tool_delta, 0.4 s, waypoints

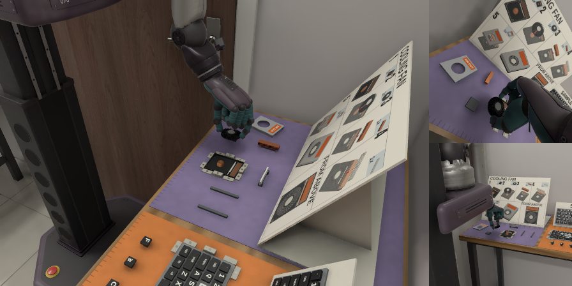R 48 442 624, -5 99 -11, 90 0 -43, 28, tips 15 17 124, 15 75 125, 6 44 68, -10 40 60, -21 39 54. Base. Camera 498, 1 61 79, 100 -2 0

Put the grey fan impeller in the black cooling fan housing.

R436503529500514500485t501509499i501492499m500500496r500501497l500501498 B500500500
